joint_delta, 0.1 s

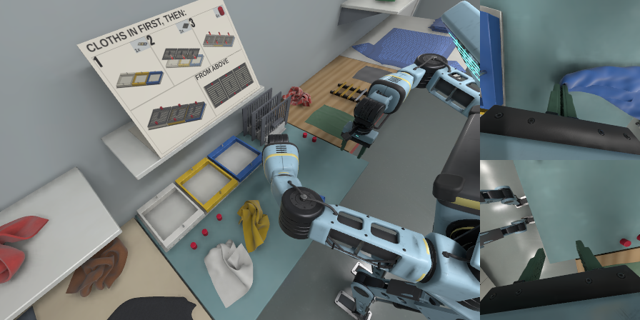R joints 119 34 -97 118 92 -85 -7, 412 -113 129, 0 0 -100, 100 0 0, 60. L joints 114 23 -103 72 94 -78 -41, 593 151 57, -1 1 -100, -100 -2 1, 2. Torso joints 429. Base. Camera 282 596 821, 50 -42 -76, -71 -69 -9

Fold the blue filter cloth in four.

L486462510408502495449498 B500500500
